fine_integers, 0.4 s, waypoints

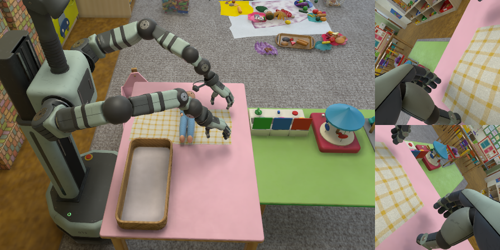R 656 -93 79, 1 0 -100, 98 22 1, 51, tips 13 7 105, 18 71 106, 3 72 105, -10 72 102. L 677 105 57, 0 0 -100, -95 32 0, 58, tips 13 -1 105, 17 -72 105, 3 -72 105, -10 -72 102. Base. Camera 606 -957 1057, -5 68 -73, 100 6 -1
65604,-9302,7898,19614,24496,86,5149,1262,740,10466,1764,7138,10565,341,7160,10536,-1040,7232,10223,67737,10512,5734,-18326,25459,-17,5846,1265,-104,10456,1732,-7191,10503,320,-7228,10512,-1048,-7232,10204,0,0,0

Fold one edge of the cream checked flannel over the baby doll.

69484,-4997,4166,17665,25842,149,5192,1211,675,10450,1761,7156,10565,340,7142,10534,-1046,7248,10224,69866,10571,3409,-18156,25623,-54,4905,1267,-1070,10455,1731,-6756,10503,320,-6986,10510,-1051,-7167,10202,9,-7,-2
